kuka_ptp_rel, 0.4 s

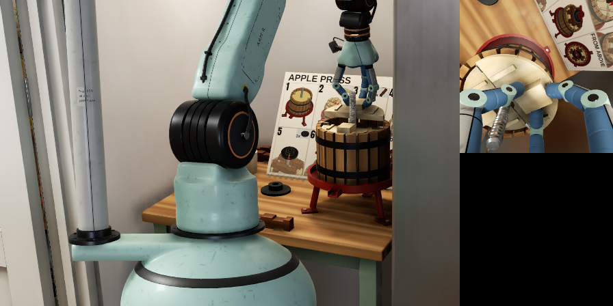R joints 29 28 77 7 61 51, 509 -276 983, 9 -3 -100, 13 -99 4, 31, tips 0 -25 146, 19 10 145, -21 12 146. Torso joints 218. Base. Camera -1304 -189 1423, 95 12 -30, 11 -99 -6

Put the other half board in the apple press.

PTP_REL {A1 0.17, A2 0.01, A3 0.19, A4 0.07, A5 -0.18, A6 -0.22}
GRIP(16.7)
SET_thumb({thumb_x 0.0, thumb_y 1.1, thumb_z 0.1})
SET_middle({middle_x -0.9, middle_y -1.2, middle_z 0.8})
